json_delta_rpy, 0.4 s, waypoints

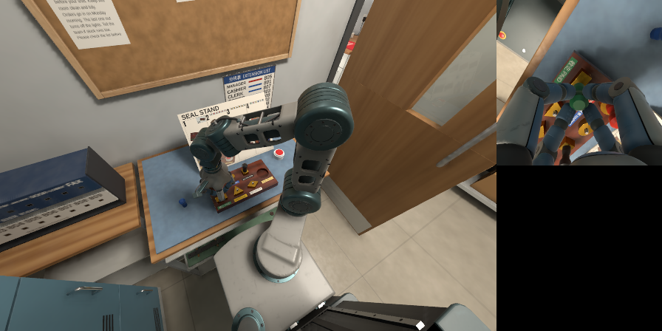R 349 91 112, 1 0 -100, 99 -11 1, 21, tips 0 -20 157, 20 0 157, 0 20 157, -20 0 157. Base. Head -26 52. Camera 7 130 694, 55 -27 -79, -44 -90 0

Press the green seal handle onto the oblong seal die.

{"arm": {"position": {"x": 0.0, "y": 0.1, "z": -13.0}, "rotation": {"roll": 0.0, "pitch": 0.5, "yaw": 0.3}, "grip": 0.04, "thumb": {"thumb_x": 0.0, "thumb_y": 9.2, "thumb_z": -4.1}, "index": {"index_x": -14.2, "index_y": 0.0, "index_z": -7.1}, "middle": {"middle_x": 0.0, "middle_y": -14.2, "middle_z": -7.1}, "ring": {"ring_x": 15.2, "ring_y": 0.0, "ring_z": -7.1}}, "head": {"pan": 0.6, "tilt": -0.2}}
